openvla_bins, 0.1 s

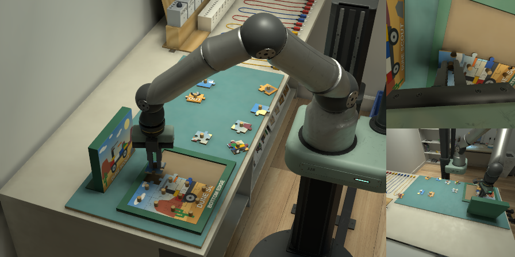R -107 97 1573, 1 79 62, 100 1 -4, 11. Camera 1115, -1 -79 -62

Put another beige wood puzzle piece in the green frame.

128 133 130 128 132 131 0
